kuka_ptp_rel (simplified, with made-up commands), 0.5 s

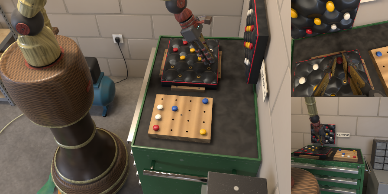R joints -8 33 11 96 -36 15 -129, 773 57 71, 49 -9 -87, -18 -98 0, 22. Torso joints 334. Camera 770 -910 899, -20 64 -74, 98 18 -11

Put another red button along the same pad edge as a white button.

PTP_REL {A1 0.20, A2 0.28, A3 0.95, A4 -0.32, A5 -1.84, A6 -0.78, A7 1.74}
GRIP(0.0)
